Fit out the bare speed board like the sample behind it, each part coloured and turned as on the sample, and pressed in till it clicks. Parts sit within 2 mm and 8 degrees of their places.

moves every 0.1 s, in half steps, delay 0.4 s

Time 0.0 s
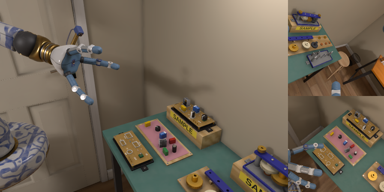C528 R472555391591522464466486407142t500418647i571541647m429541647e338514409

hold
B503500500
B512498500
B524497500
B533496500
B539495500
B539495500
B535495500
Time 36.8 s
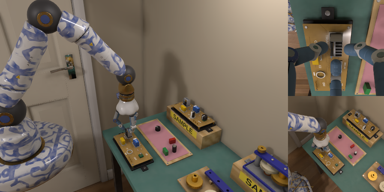C528 R482642446499600503600501498025t500478646i517513645m484509642e428524423

Rt500503500i499498501m501500501
Rt500505500i497497500m503498500
Rt500505500i496497500
R499500502t500505500i495497500m504498500
R499502502498500499500t500505500i496498500m504498500
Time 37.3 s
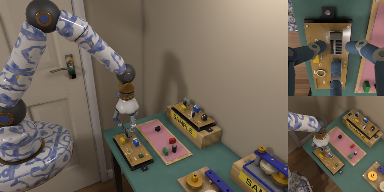C528 R482642446499600502600501498033t500475647i521513646m479512646e427523423

Rt500505500i496497500
Rt500505500i495497500m504498500
R500500500t500505500m504498500
R499500502498500499500t500505500i495497500m504498500
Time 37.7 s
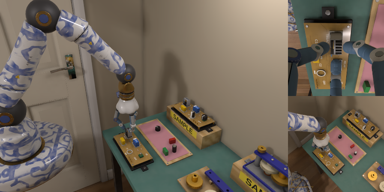C528 R482642446499600502600501498024t500480647i518510647m482510646e427523423

Rt500505500i495497500m504498500
Rt500505500i495497500m504498500
R500500500t500505500i495497500m504497500
R499502502498500499500t500505500i495497499m504497500
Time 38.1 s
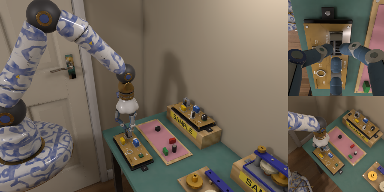C528 R482642446499600502600501498013t500487647i513507647m487508646e427523423

R499504502i496498499m504497500
R500506500t500503499m505497500
R501512498t500505497i494496496m505497497
R501518498t500514492i482489489m516491489
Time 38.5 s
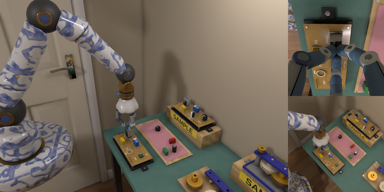C528 R482642447499600501600501498002t500493647i508504647m491506647e427523424

R498524499t500523485i471484477m526485478
R498528499t500527482i468481472m530482473
R498530499t500526482
R499532497m529483474
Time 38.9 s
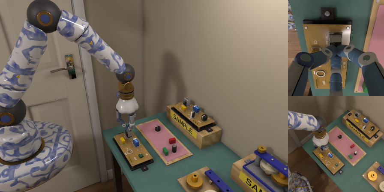C528 R482642447500600500600500498000t500493648i507504648m493504648e427524424

Rt500525483
R501530498
R501522498
R499512497
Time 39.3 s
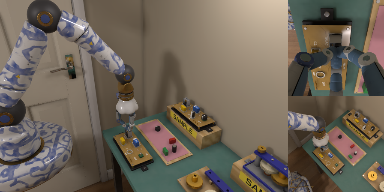C528 R482643447501600501600499498000t500495646i505504646m494504646e428524425

R499502497
R499494497
R498492499
hold
hold
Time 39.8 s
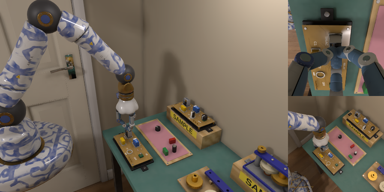C528 R482643447500600500600500498000t500495646i505504646m494504646e428524424

hold
R504498501t500522485i473483476m525485478
R513496505t500506493i489492489m510493490
R535494515500502500500t500487499i509504498m491505499
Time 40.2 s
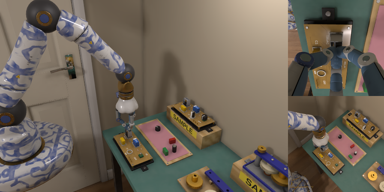C528 R482642447500600500600500498000t500495646i505504647m494504646e427523424

R560494528500504500500t500480500i517509500m484509501
R580498537500504500500
R591502543500504500500m490506502
R595510544501504498500t500497501i504503501
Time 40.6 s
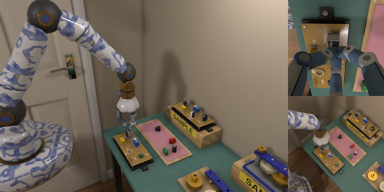C528 R484641448500600500600500498000t500494645i505504645m494503645e427524424

R589518542501504498500i501501500
R570520531501504498500t500501500
R546516520t500501500
R522508510
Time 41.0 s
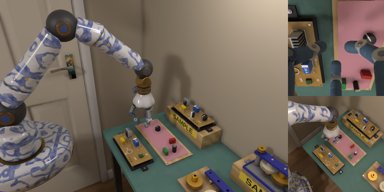C528 R501641456499600500600501494033t500475646i521512646m479512647e437532429

hold
hold
hold
R499506502
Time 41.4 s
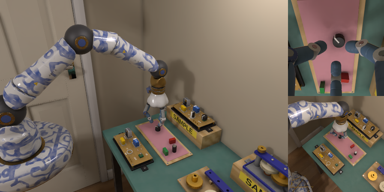C528 R514645461499600500600501492034t500476646i521513646m478513647e447544434

R501516503
R501528503
R500538500
R500536500
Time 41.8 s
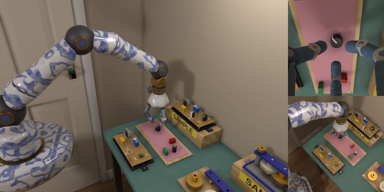C528 R515645462500600500600500492034t500476647i521513646m478513647e448544434

R500526500
R500514500
hold
hold
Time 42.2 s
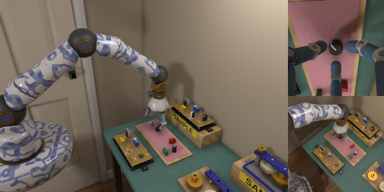C528 R515651462500600500600500492034t500476647i521513646m478513647e450547435

Rt500503500i499499500m502498500
Rt500505500i497498500m504497500
Rt500505500m504497500
Rt500505500i497498500m505498500
Rt500505500i497498500m505498500
Rt500505500i497498501m505498500
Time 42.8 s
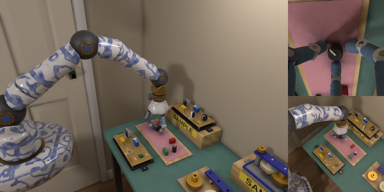C528 R515654462500600500600500492033t500476647i521513646m479512647e451549435

Rt500499500i496498501m500499500
Rt500509495i489494494m512492493
Rt500519489i478487485m523486484
Rt500520489i478487484m525486483
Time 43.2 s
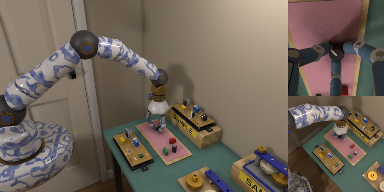C528 R515654462500600500600500492023t500482647i518510646m483510647e451549435

R499498497500498500500t500518491i480489487m522487486
R495490485500490500500
R488480468500482500500
R475466438500466500500
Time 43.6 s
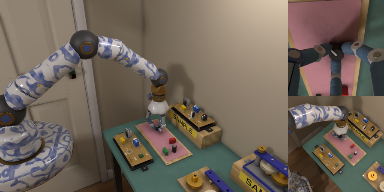C528 R515654462500600500600500492019t500484646i516509646m485509646e451549435

R465454413500452500500
R460460397499442502500t500518490i479487486m523486485
R458472390499436502500t500521489i476486484m526485483
R457486387499434502500t500523487i474484481m528483480
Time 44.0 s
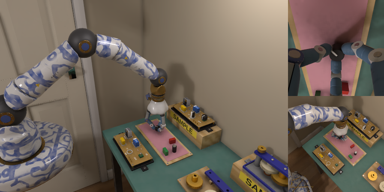C528 R514652459500600500600500499018t500484646i516509646m485509646e450546433

R456496389499436502500t500524486i472484480m529482478
R463504406499446502500
R471506426499458502500
R482506454499474502500
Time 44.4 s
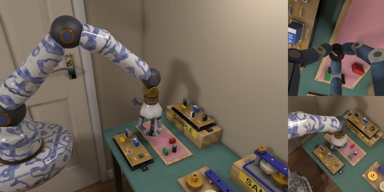C528 R506644438500600500592500539018t500484646i516509646m485509646e442533419

R493504478499488502500
Rt500521488i475485482m526484481
Rt500517492i480488488m521487487
hold
